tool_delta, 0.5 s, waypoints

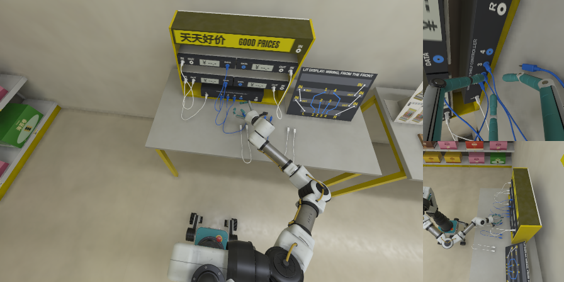R 175 884 692, -32 48 82, -27 78 -56, 42, tips 0 -27 200, 24 13 199, -24 14 200. Base. Camera 961, 0 89 46, 100 0 0

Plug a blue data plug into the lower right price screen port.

R538504483484497457501t500501500i500500501m500501500 B500500500
